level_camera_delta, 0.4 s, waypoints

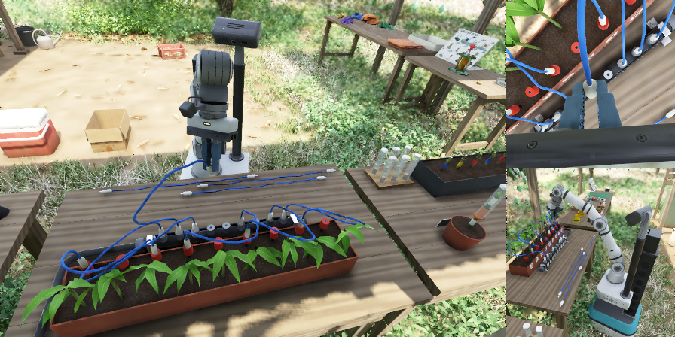R -77 408 494, -3 95 -32, -92 10 38, 12. Base. Camera 726, 4 64 77, 100 -6 0

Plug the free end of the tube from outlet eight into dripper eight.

R485509441474492514488 B500500500
